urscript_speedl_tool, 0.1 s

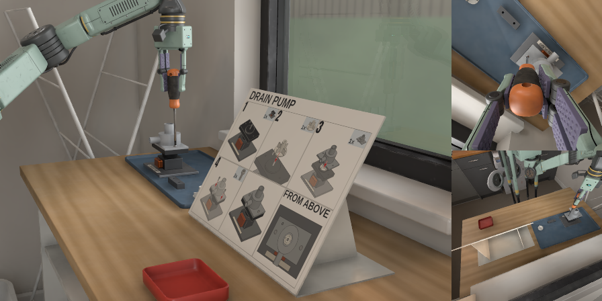R -133 157 1477, 0 100 0, -92 0 40, 31. Base. Camera 403, 0 22 98, 100 0 0

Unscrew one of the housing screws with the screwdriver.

speedl(in_tool([-0.007, -0.001, 0.000, 0.01, -0.03, -2.23]), a=5)
rq_move(254)
set_base([0.000, 0.000, 0.00])
